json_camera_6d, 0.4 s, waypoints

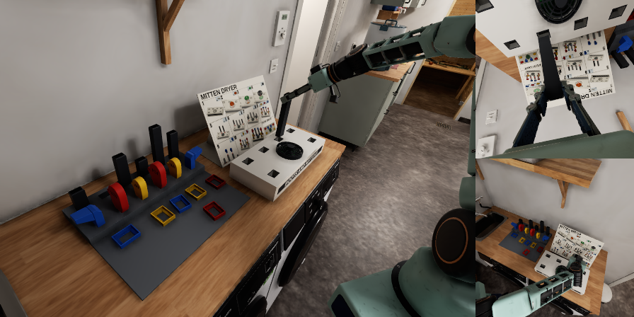R 200 -240 944, -64 23 74, -62 42 -67, 33. Base. Camera 604, 9 -81 -58
{"arm": {"position": [0.200, -0.240, 0.944], "rotation": [0.457, 0.881, 0.123, -0.620, 0.415, -0.666], "gripper": 0.033}, "base": [0.000, 0.000, 0.000]}

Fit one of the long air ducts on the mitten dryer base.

{"arm": {"position": [0.200, -0.236, 0.945], "rotation": [0.459, 0.880, 0.121, -0.620, 0.415, -0.666], "gripper": 0.000}, "base": [0.000, 0.000, 0.000]}
